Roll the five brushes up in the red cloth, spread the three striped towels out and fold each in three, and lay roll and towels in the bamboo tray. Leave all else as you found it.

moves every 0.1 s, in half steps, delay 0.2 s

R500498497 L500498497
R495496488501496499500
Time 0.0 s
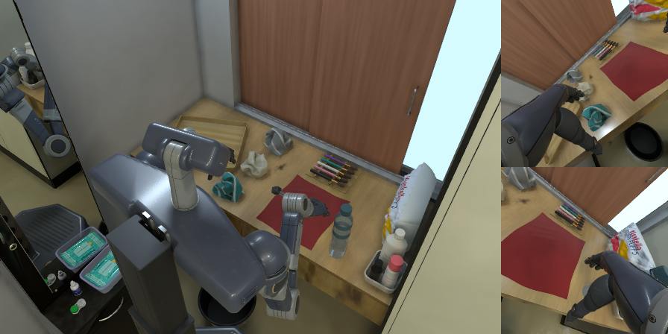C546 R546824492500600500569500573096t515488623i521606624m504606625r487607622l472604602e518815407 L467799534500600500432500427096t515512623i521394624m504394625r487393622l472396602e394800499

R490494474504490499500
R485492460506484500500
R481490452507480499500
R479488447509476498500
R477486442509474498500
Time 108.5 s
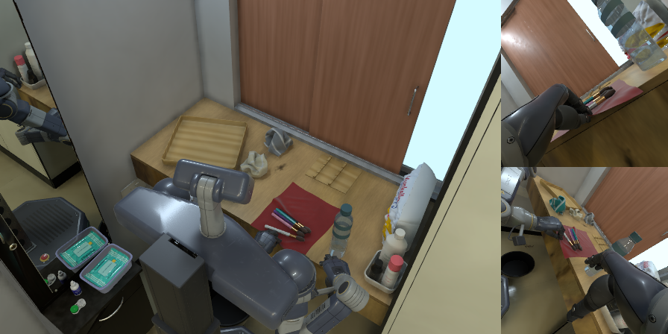C546 R556828434498598520489479597096t515488623i521606624m504606625r487607622l472604602e520841378 L519859495545566561461576448000t514457625i522450626m503449625r488453622l472451609e439824509

hold
hold
hold
L497496500
L494490500
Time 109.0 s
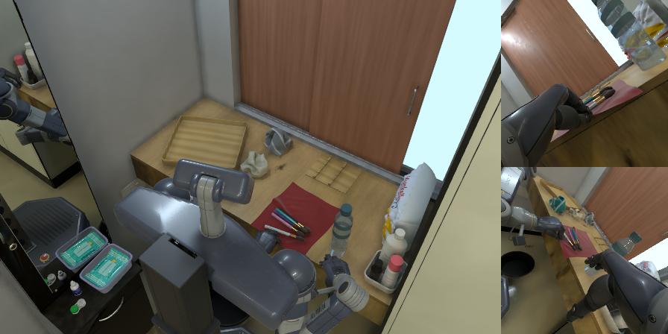C546 R556828434498598520489479597096t515488623i521606624m504606625r487607622l472604602e520841378 L519859495545566561461576448000t514457625i522450626m503449625r488453622l472451609e439824509

L496488501497500503500
L499488501494500503500
L500486500493500504500
L500486500493500507500
L500486503491500508500
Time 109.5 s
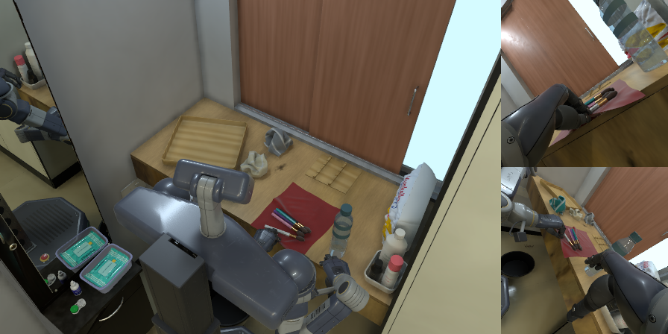C546 R556828434498598520489479597096t515488623i521606624m504606625r487607622l472604602e520841378 L518856495544569558459573445000t514457625i522450626m503449625r488453622l472451609e438823510

L501486504490500507500
L503486506490500507500
L503486506490500507500
L504486504488500508500
L504486504490500509500
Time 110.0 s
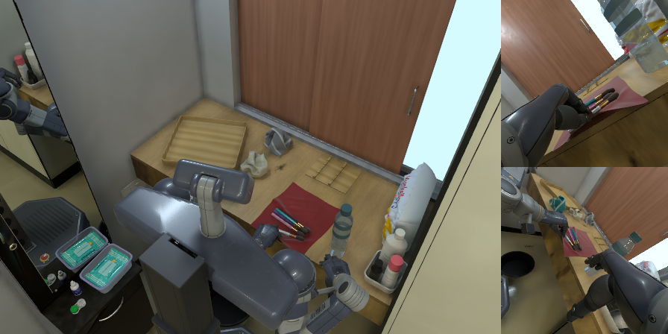C546 R556828434498598520489479597096t515488623i521606624m504606625r487607622l472604602e520841378 L519853496539577551454564438000t514457625i522450626m503449625r488453622l472451609e436821512

L503486506491500508500
L503486506490500507500
L504486507488500508500
L505486506488500508500
L507488507490500507500
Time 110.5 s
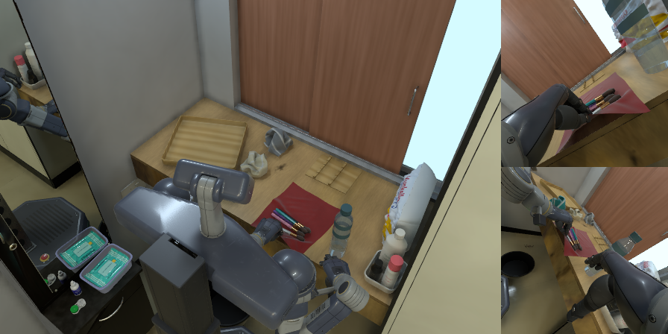C546 R556828434498598520489479597096t515488623i521606624m504606625r487607622l472604602e520841378 L520850498532585542449553432000t514457625i522450626m503449625r488453622l472451609e434821513

L505490509491500508500
L503492506
hold
hold
hold
